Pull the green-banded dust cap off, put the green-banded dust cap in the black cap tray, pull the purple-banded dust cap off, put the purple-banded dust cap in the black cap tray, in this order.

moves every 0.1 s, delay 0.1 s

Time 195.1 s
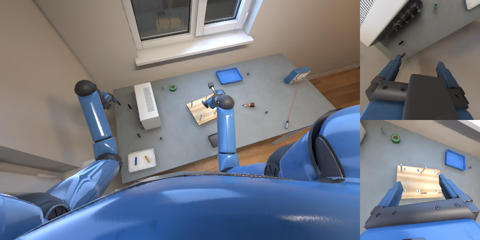C563 R549674380493572569578461550094e553653262 L404671356494598520451514414094e433644275

hold
B503497496
B509491486
B516483473
B522476463
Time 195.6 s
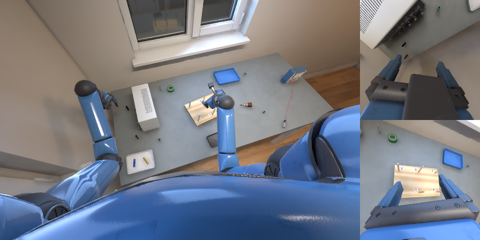C562 R549673381493572569577460549094e555654264 L405671357495598520451515414094e435644277

B526472458
B526472458
B521476464
B515483475
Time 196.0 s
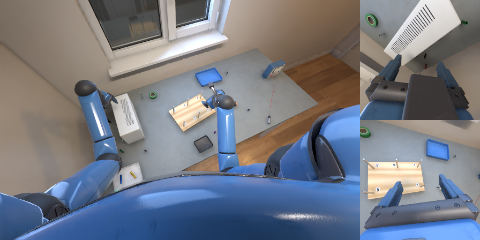C563 R548675379492573568578461550094e552653260 L403672355494598519451514414094e431644272

B507492487
hold
hold
hold
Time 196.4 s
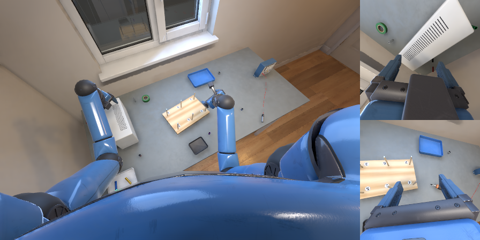C562 R549674380492572569578461549094e553654263 L404671357494598520451515414094e433644276

hold
hold
hold
hold
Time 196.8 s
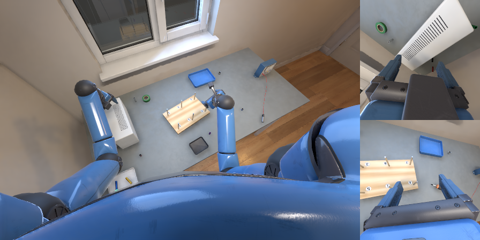C563 R548675379492572569578461550094e552653261 L404671356494598520451514414094e432644274

hold
hold
L497503495501497499460
L495507490502494498460
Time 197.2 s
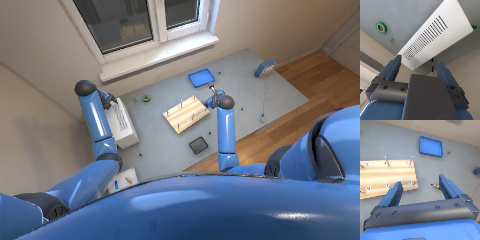C562 R549674380493572569578461549094e553654263 L404672356494598520452515413094e433644275

L491512481503490496460
L487516473504487494500
L485518469504485493460
L484518468504484492460
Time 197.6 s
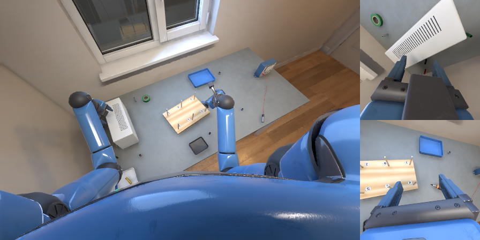C563 R548675380492572569578461550094e553653262 L398678345498597525471523407054e433649263

L485518467503484491473
L486519468503484491500
L487519470503485490500
L489519470502486489500
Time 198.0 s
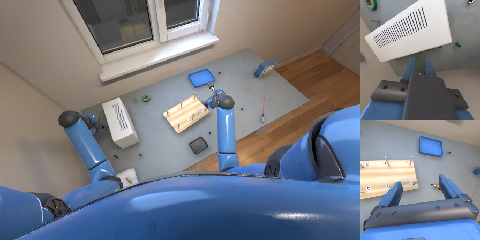C563 R549674380493572569578461550094e553653262 L392687331506595530498530405027e435652252

L492520471502486488500
L494521473503487488500
L496522474503488487500
L498523476503489486500
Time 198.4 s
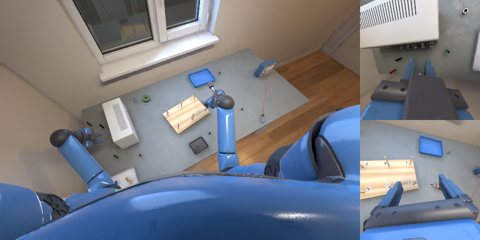C563 R549674380493572569578461550094e553653262 L389696319517592536523532408027e438653245

L499522478504490486500
L500520480503490487500
L500515484502492491500
L500510490501495494500
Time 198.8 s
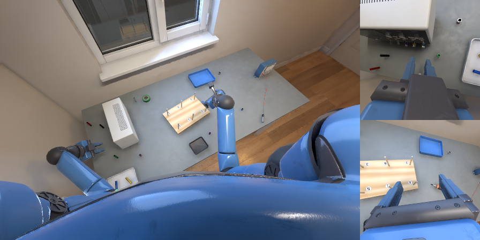C563 R549674380493572569578461550094e553653262 L389704310528585544542530414027e439653241

L500505495501498497500
hold
hold
hold
hold
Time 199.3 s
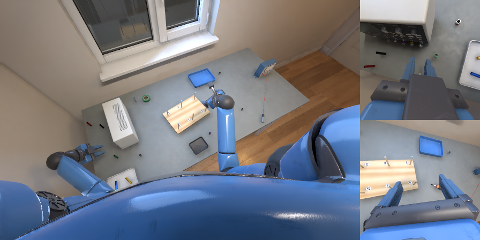C563 R549674380493572569578461549094e553653262 L389706309530584545544530415027e439653241

L502505503
L505512507
L509520513
L512527517
L512530518
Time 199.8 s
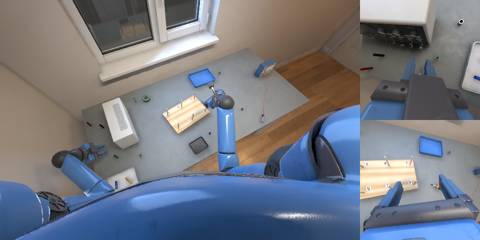C563 R549674380493572569578461549094e553653262 L392713313530584545544530415027e439653242

L511528517500500500500
L510523514
L508517510
L506513507500500500500
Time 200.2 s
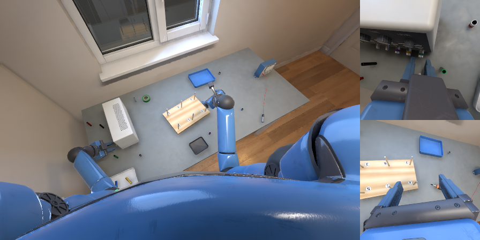C563 R549674380493572569578461550094e553653262 L396724320530584545544529415027e437653244

L504509505
L502505502
hold
L500500500
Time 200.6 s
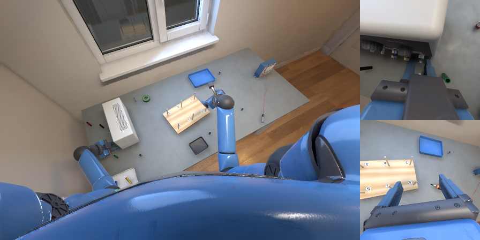C563 R549674380493572569578461549094e553653262 L398728322530584545544529415027e437653245

L500499500500500500473
hold
hold
hold
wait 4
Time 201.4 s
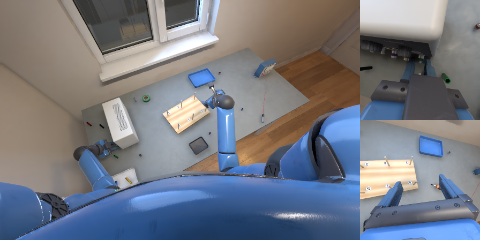C563 R549674380493572569578461549094e553653262 L398728322530584545544529415018e437653245

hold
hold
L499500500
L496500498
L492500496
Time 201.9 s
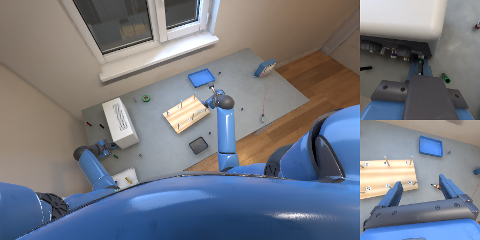C563 R548674380493572569578461549094e553653262 L397728322530584545544529415013e436653245

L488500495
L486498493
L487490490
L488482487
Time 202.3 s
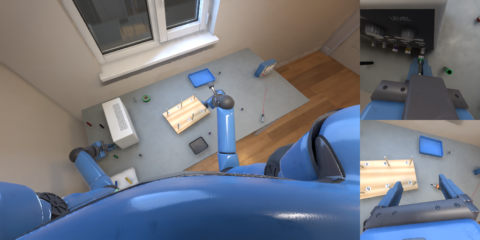C563 R549674380493572569578461550094e553653262 L392726319530584545544530415014e435653246

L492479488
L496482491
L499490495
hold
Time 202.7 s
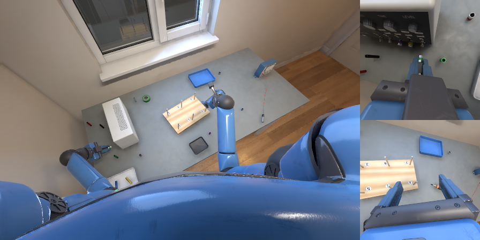C563 R548674380493572569578461549094e553653262 L390719315530584545544530415013e436653244

L500500500
hold
hold
hold
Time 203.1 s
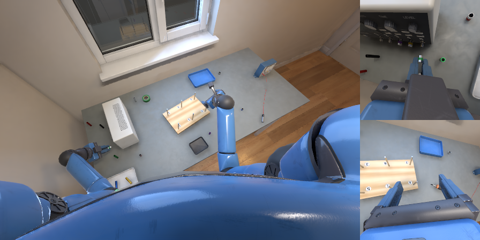C563 R549674380493572569578461549094e553653262 L390719315530584545544529415013e436653244

L501499501
hold
hold
hold
L502496495497500501500
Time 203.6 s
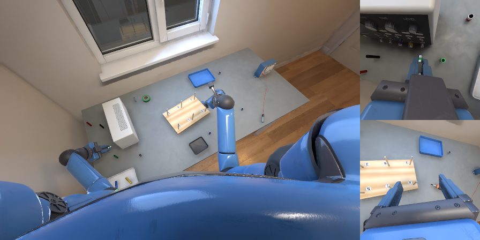C563 R549674380493572569578461549094e553653262 L390719315530584545544529415013e436653244

L506492489494500502500
L514487482489499503500
L521484478485498504500
L531484479484497505500
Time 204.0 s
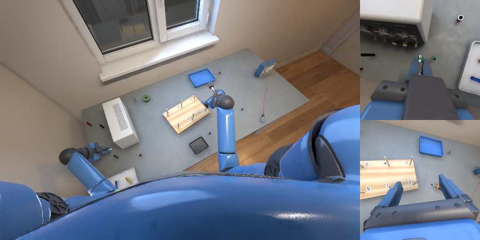C563 R549674380493572569578461549094e553653262 L396713308525592531544518412013e443654239

L540486484484496506500
L547491493487495505500
L550495501490496504500
L551498508494496503500
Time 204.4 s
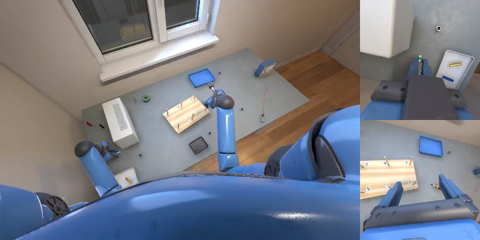C563 R548674380493572569578461549094e553653262 L415709304515598514549504413013e451653230

L551500513498496502500
L551500516500497500500
L552500518501497499500
L552500519502497498500
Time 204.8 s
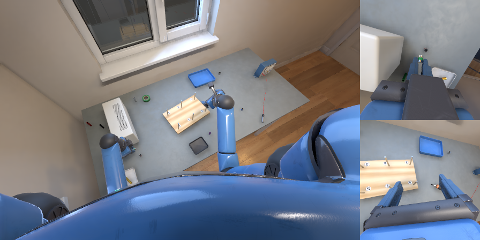C563 R549674380493572569578461549094e553653262 L437709310512599512554504416013e450653226

L553500518503497497500
L553501517503497496500
L554501515502497495500
L554502514501497494500
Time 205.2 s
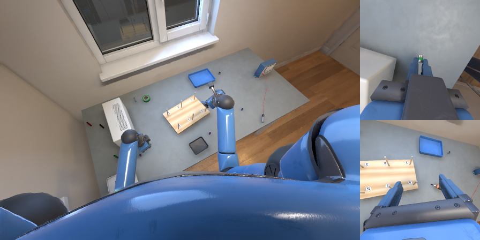C563 R549674380493572569578461549094e553653262 L460709317515598516558505419013e446653228

L554503513500498494500
L555504511499498494500
L555504510498498495500
L555505509497498496500
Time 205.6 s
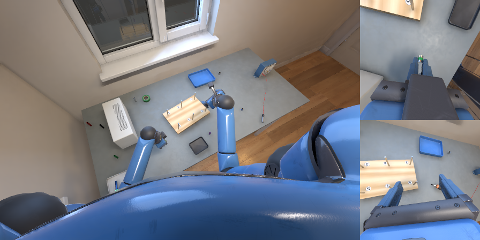C563 R549674380493572569578461549094e553653262 L484711322521597515561500421013e447654237

L555506508497498496500
L554506507497498497500
L554507506498498498500
L554508504500497498500
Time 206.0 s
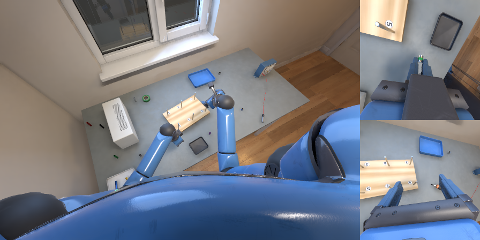C563 R549674380493572569578461549094e553653262 L507714324523597512564495423013e454653248

L554508503503496498500
L553508501506495497500
L549508500507495497500
L537506498507497496500
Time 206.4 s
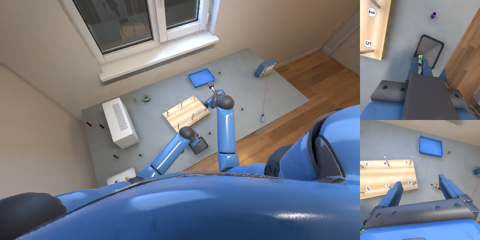C563 R548674380493572569578461549094e553653262 L530718325524595521569498427013e462651254

L524504498506498496500
L512502499
L504500500501500499500
hold
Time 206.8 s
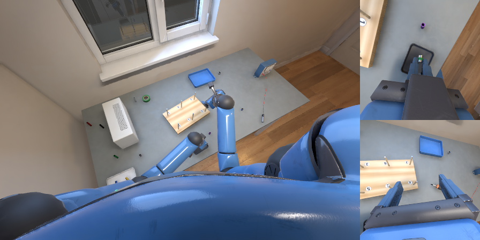C563 R549674380493572569578461549094e553653262 L537719324527593526570500429013e464650254

hold
L501508501
L503517501
L504522502
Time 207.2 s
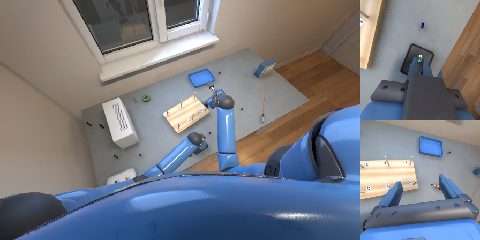C563 R549674380493572569578461549094e553653262 L537723324527593526570500429013e465650255

L504524502
L503521502
L502514502500500500514
L501507501
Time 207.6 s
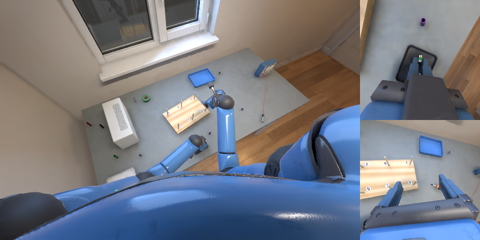C563 R549674380493572569578461549094e553653262 L538732325527593526570500428013e469648258

hold
hold
hold
hold
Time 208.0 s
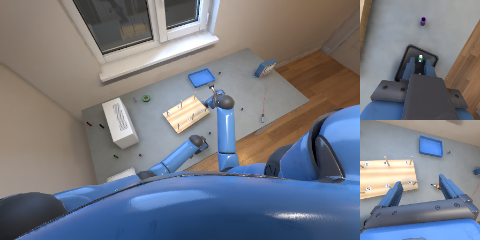C563 R549674380493572569578461549094e553653262 L539732325527593526570500428027e469648258

hold
L494494501498500501500
L487486502496501503500
L477476504493502504500
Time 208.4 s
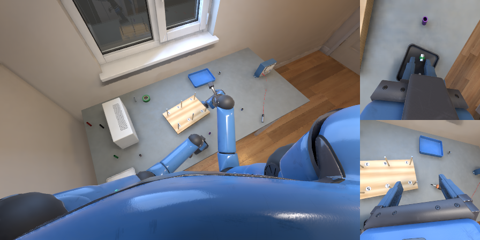C563 R548674380493572569578461550094e553653262 L536729326526594523569499428027e468649258

L467469505491504504500
L460468504493505504500
L456470504495505504500
L454472503497504503500
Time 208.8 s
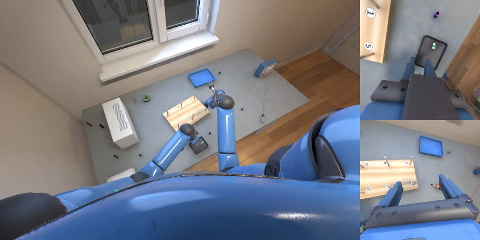C563 R549674380492572569578461550094e553653262 L519716328521597512565495424027e461651256

L452474503499503503500
L450478503501503504500
L449480503502502503500
L448481503503501503500
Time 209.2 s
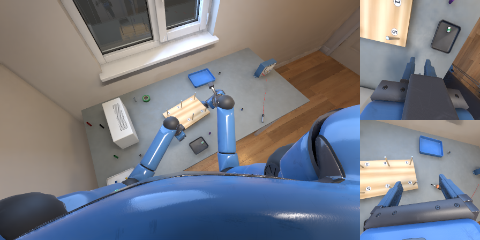C563 R549674380492572569578461550094e553653262 L498705329518598512562498421027e453652250

L448482502504501504500
L447482502504501504500
L447483502504501503500
L448483501504502503500
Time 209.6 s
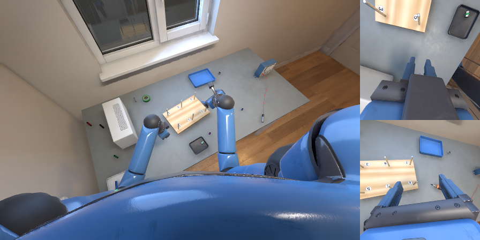C563 R549674380492572569578461550094e553653262 L475697330515597517560505420027e449654243

L447483501504502504500
L447484500504501504500
L447484499504502503500
L447485497503502503500
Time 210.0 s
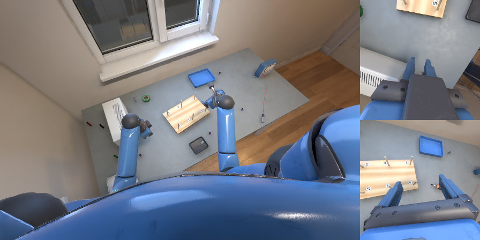C563 R549674380492572569578461550094e553653262 L452690330512597523557512419027e447654240

L446487496503502503500
L446488495503503503500
L446489494503503503500
L446492493503503503500
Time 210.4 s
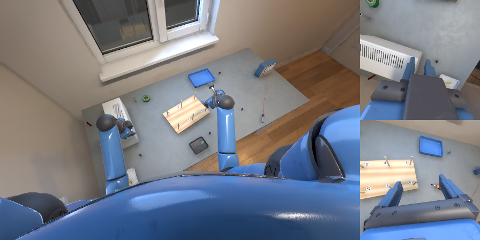C563 R549674380492572569578461550094e553653262 L429684328510596527553518417027e446654240

L445496492503503503500
L445500492502503503500
L446504493502503502500
L448512495503503500500
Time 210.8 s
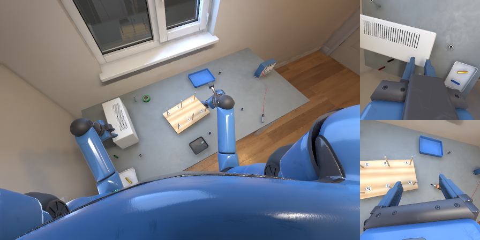C563 R549674380492572569578461550094e553653262 L406684325509595530549522415027e442653244

L451520497504504499500
L457529501505505496500
L464536506506505494500
L473541510507505492500
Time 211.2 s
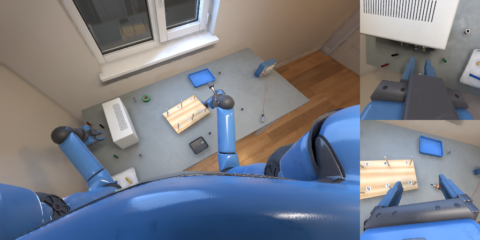C563 R549674380492572569578461550094e553653262 L387696325517592536544525414027e434652249

L481541512508504491500
L489533510507502493500
L495522506505501495500
L498511503503500498500
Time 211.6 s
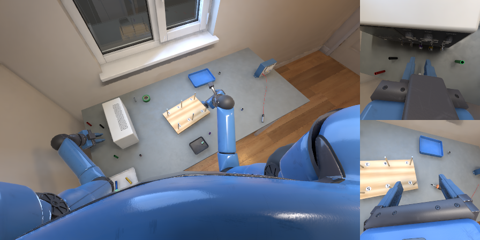C563 R549674380493572569578461550094e553653262 L382710329530585543543529414027e426650253

hold
hold
L500500500500500500500
hold
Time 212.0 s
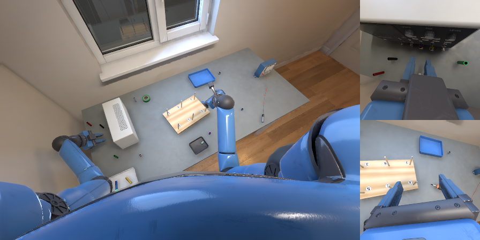C563 R548674380493572569578461549094e553653262 L382711330530584544543529415027e425650254

hold
hold
hold
L504505503
L507512508
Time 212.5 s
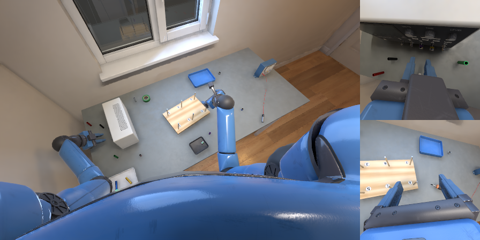C563 R549674380493572569578461549094e553653262 L382712330530584545543529415027e426649254

L511520513
L513526516
L512526515
L510520512
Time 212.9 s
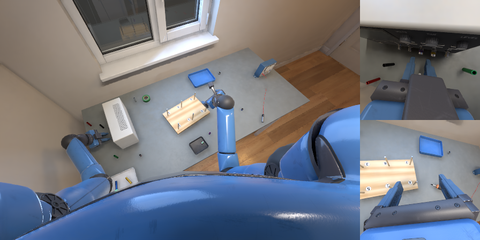C563 R549674380493572569578461549094e553653262 L387721336530584544543529415027e424648258

L507515509
L505511505
L502505502
L501501501
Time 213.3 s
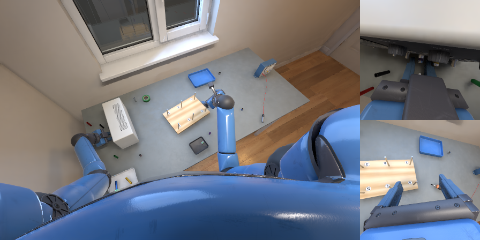C563 R549674380493572569578461549094e553653262 L390728339530584544543529415027e424647260

hold
L500500500500500500473
hold
hold
hold
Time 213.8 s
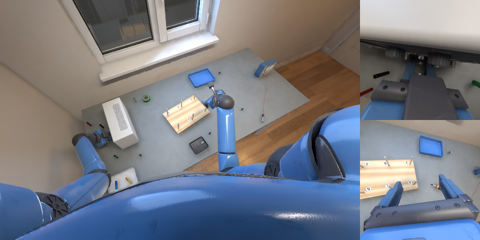C563 R549674380493572569578461549094e553653262 L390728339530584544543529415027e424647260

hold
hold
L499499500
L496499498
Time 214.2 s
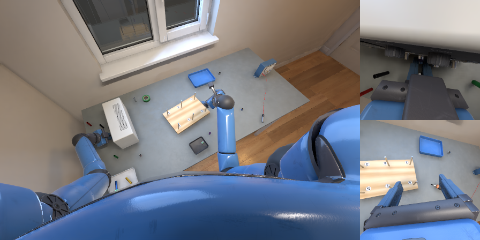C563 R549674380493572569578461549094e553653262 L390728339530584544543529415013e424647260

L492499496
L488499495
L487497493
L487489490
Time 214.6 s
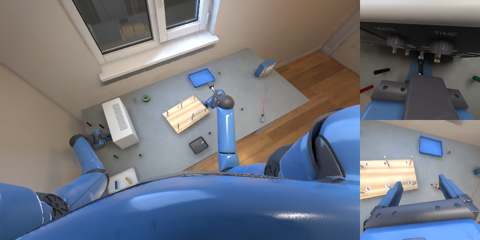C563 R548674380493572569578461550094e553653262 L385727337530584545543530415013e421647260

L488482487
L492480488
L496482491
L498489495
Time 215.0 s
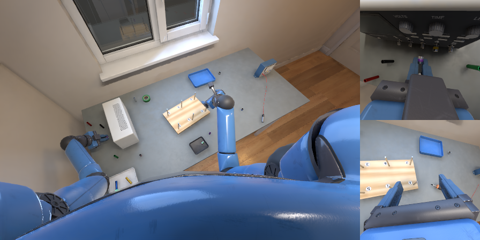C563 R549674380493572569578461549094e553653262 L382719332530584545543530415013e423648257

L500497498
hold
hold
hold
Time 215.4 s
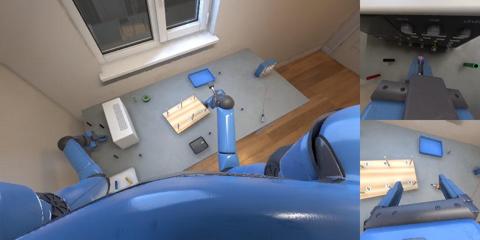C563 R549674380493572569578461550094e553653262 L382719332530584544543529415013e423648256

hold
L502491497499499502500
L503482493498498504500
L507470488496497506500
